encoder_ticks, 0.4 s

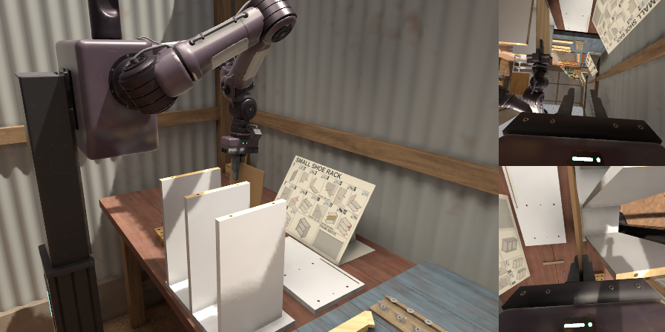R joints 122 18 -130 115 -53 22 -90, 384 -79 327, -12 -2 -99, -99 -3 12, 4. L joints 104 48 -98 63 -62 67 39, 608 195 563, 1 -91 -42, 100 1 0, 28. Torso joints 871. Base. Camera -199 -993 711, 54 78 -31, 83 -56 1
3431,2249,571,3361,1446,2300,1026,4,3232,2599,937,2766,1344,2814,2488,28,871,0,0,2048

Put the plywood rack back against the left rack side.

3412,2237,564,3346,1450,2292,1022,0,3232,2598,935,2764,1344,2815,2488,28,871,0,0,2048
